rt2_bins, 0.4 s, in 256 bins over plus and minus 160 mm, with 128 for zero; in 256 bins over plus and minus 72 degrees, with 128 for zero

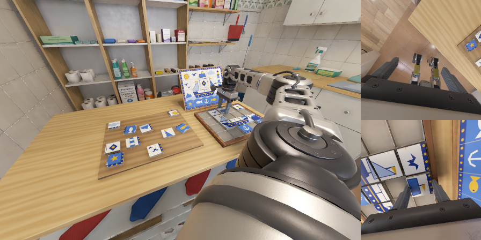R 278 -706 33, 1 0 -100, 87 -49 0, 54. L 377 145 246, 0 0 -100, 0 -100 0, 110. Base. Head -52 36. Camera 94 -69 391, 50 -64 -58, -78 -62 0

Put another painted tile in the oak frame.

0 128 128 127 128 128 128 102 128 128 128 128 128 128 0 128 128 128 128 128
